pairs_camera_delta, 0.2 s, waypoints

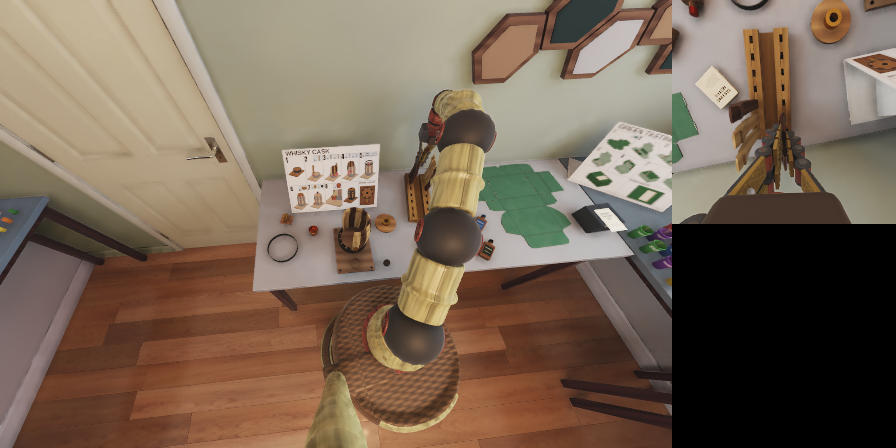R 390 -296 1041, 0 49 87, -100 -7 4, 6. Base. Camera 946, 0 -49 -87

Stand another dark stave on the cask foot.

position x=+0 y=-7 z=-13 rotation rx=+0.1 ry=+0.0 rz=+0.0 grip=-6 | base forward=+0 left=+0 turn_left=+0.0
